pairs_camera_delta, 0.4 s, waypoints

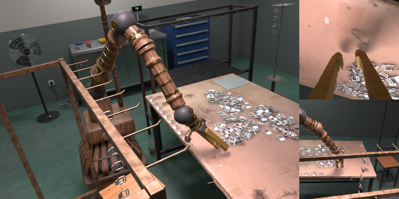R 386 250 1303, 69 55 46, -54 -2 84, 32. Camera 1625, -12 -89 -45

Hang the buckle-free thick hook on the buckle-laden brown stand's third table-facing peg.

position x=-5 y=+24 z=+9 rotation rx=-3.8 ry=-3.1 rz=-1.2
